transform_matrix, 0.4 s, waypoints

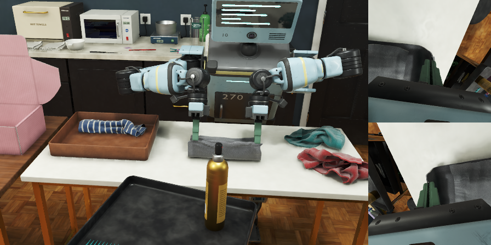R 541 -190 887, 38 0 -92, -92 0 -38, 3. L 542 24 888, 38 0 -93, 93 0 38, 3. Base. Camera 1670 -118 1477, -90 -9 -43, -10 99 1
right matrix: -0.002 -0.925 0.380 0.541 -1.000 0.004 0.005 -0.190 -0.006 -0.380 -0.925 0.887; gripper: 0.003
left matrix: 0.001 0.926 0.377 0.542 1.000 -0.001 0.000 0.024 0.000 0.377 -0.926 0.888; gripper: 0.003
base: 0.000 0.000 0.000

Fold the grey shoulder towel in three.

right matrix: -0.004 -0.925 0.381 0.504 -1.000 0.005 0.002 -0.189 -0.004 -0.381 -0.925 0.896
left matrix: 0.001 0.924 0.382 0.503 1.000 -0.002 0.002 0.024 0.003 0.382 -0.924 0.896
